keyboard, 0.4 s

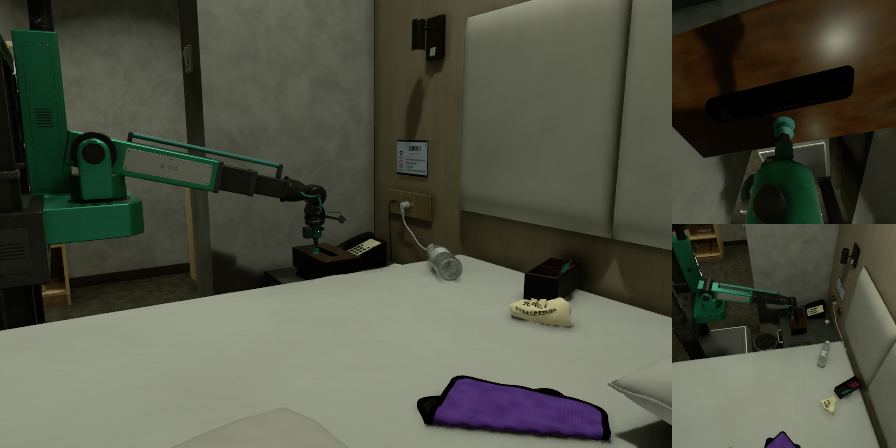R -70 407 1666, 2 100 1, 48 0 -88, 0. Camera 1007, 0 18 98, 100 1 0

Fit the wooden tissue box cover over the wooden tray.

> a1 f24 w1
